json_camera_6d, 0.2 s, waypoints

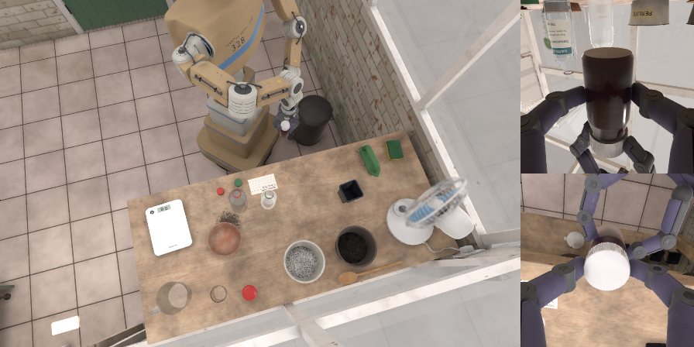R 111 -215 1380, -1 30 95, 92 -36 13, 32, tips 0 -25 145, 0 24 145. L 112 -202 1435, -18 94 -30, 98 18 -4, 34, tips 0 26 146, 0 -24 144. Camera 2291, 1 -30 -95
{"right": {"position": [0.111, -0.215, 1.380], "rotation": [-0.385, -0.881, 0.276, 0.923, -0.363, 0.129], "gripper": 0.032, "thumb": [0.000, -0.025, 0.145], "index": [0.000, 0.024, 0.145]}, "left": {"position": [0.112, -0.202, 1.435], "rotation": [-0.012, 0.302, 0.953, 0.983, 0.178, -0.044], "gripper": 0.034, "thumb": [0.000, 0.026, 0.146], "index": [0.000, -0.024, 0.144]}}

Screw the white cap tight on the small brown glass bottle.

{"right": {"position": [0.110, -0.214, 1.379], "rotation": [-0.326, -0.902, 0.282, 0.945, -0.307, 0.111], "gripper": 0.017, "thumb": [0.000, 0.007, 0.130], "index": [0.000, -0.022, 0.119]}, "left": {"position": [0.113, -0.201, 1.436], "rotation": [-0.013, 0.301, 0.954, 0.986, 0.163, -0.038], "gripper": 0.019, "thumb": [0.000, -0.009, 0.129], "index": [0.000, 0.020, 0.121]}}
